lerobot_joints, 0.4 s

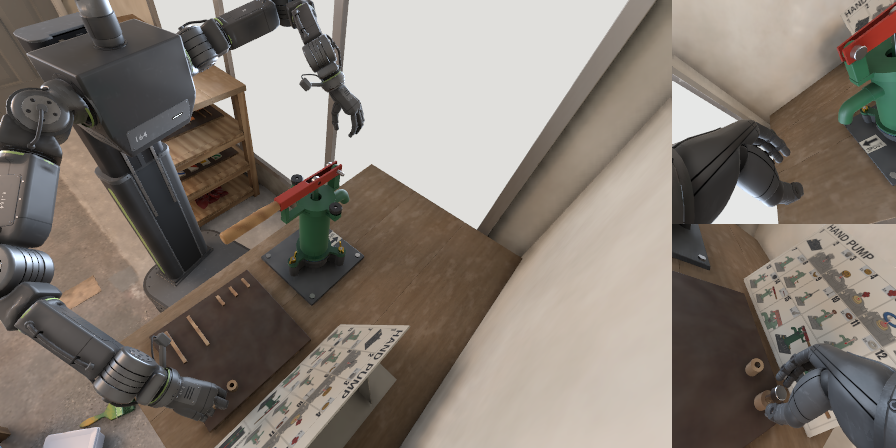R joints 43 53 -46 64 80 -47 -26, 599 -410 61, 0 0 -100, 93 36 0, 29, tips 13 18 105, 20 60 105, 5 60 106, -8 33 55, -18 33 50. L joints 128 65 -124 116 75 -60 54, 523 279 310, 0 0 -100, -100 0 0, 35, tips 12 -16 105, 18 -63 105, 3 -63 105, -10 -63 102, -23 -64 91. Torso joints 748. Base. Camera 855 -434 839, -26 58 -77, 87 49 7
{"right_j1.pos": 43.1, "right_j2.pos": 52.6, "right_j3.pos": -46.0, "right_j4.pos": 63.8, "right_j5.pos": 79.8, "right_j6.pos": -47.1, "right_j7.pos": -25.6, "right_grip.pos": 36, "right_thumb_x.pos": 12.7, "right_thumb_y.pos": 18.5, "right_thumb_z.pos": 104.8, "right_index_x.pos": 19.7, "right_index_y.pos": 60.3, "right_index_z.pos": 105.5, "right_middle_x.pos": 5.1, "right_middle_y.pos": 60.3, "right_middle_z.pos": 105.5, "right_ring_x.pos": -8.2, "right_ring_y.pos": 33.5, "right_ring_z.pos": 55.1, "right_little_x.pos": -18.1, "right_little_y.pos": 33.1, "right_little_z.pos": 50.0, "left_j1.pos": 127.8, "left_j2.pos": 65.2, "left_j3.pos": -123.8, "left_j4.pos": 115.7, "left_j5.pos": 74.7, "left_j6.pos": -60.4, "left_j7.pos": 54.4, "left_grip.pos": 43, "left_thumb_x.pos": 12.1, "left_thumb_y.pos": -15.5, "left_thumb_z.pos": 104.5, "left_index_x.pos": 17.9, "left_index_y.pos": -62.8, "left_index_z.pos": 105.1, "left_middle_x.pos": 3.4, "left_middle_y.pos": -62.7, "left_middle_z.pos": 104.9, "left_ring_x.pos": -10.3, "left_ring_y.pos": -62.9, "left_ring_z.pos": 102.1, "left_little_x.pos": -22.5, "left_little_y.pos": -64.2, "left_little_z.pos": 91.2, "t1.pos": 747.8, "forward.pos": 0.0, "left.pos": 0.0, "turn_left.pos": 0.0}

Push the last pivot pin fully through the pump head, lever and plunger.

{"right_j1.pos": 43.1, "right_j2.pos": 52.6, "right_j3.pos": -46.0, "right_j4.pos": 63.8, "right_j5.pos": 79.8, "right_j6.pos": -47.1, "right_j7.pos": -25.6, "right_grip.pos": 15, "right_thumb_x.pos": 12.7, "right_thumb_y.pos": 28.3, "right_thumb_z.pos": 104.9, "right_index_x.pos": 19.7, "right_index_y.pos": 51.1, "right_index_z.pos": 105.5, "right_middle_x.pos": 5.1, "right_middle_y.pos": 50.8, "right_middle_z.pos": 105.6, "right_ring_x.pos": -8.2, "right_ring_y.pos": 33.3, "right_ring_z.pos": 55.8, "right_little_x.pos": -18.0, "right_little_y.pos": 33.1, "right_little_z.pos": 50.0, "left_j1.pos": 127.8, "left_j2.pos": 65.2, "left_j3.pos": -123.8, "left_j4.pos": 115.7, "left_j5.pos": 74.7, "left_j6.pos": -60.4, "left_j7.pos": 54.4, "left_grip.pos": 44, "left_thumb_x.pos": 12.3, "left_thumb_y.pos": -15.8, "left_thumb_z.pos": 104.1, "left_index_x.pos": 17.9, "left_index_y.pos": -62.5, "left_index_z.pos": 105.6, "left_middle_x.pos": 2.9, "left_middle_y.pos": -62.7, "left_middle_z.pos": 104.9, "left_ring_x.pos": -10.2, "left_ring_y.pos": -62.6, "left_ring_z.pos": 101.3, "left_little_x.pos": -22.6, "left_little_y.pos": -64.4, "left_little_z.pos": 91.2, "t1.pos": 747.8, "forward.pos": 0.3, "left.pos": 0.1, "turn_left.pos": 0.0}
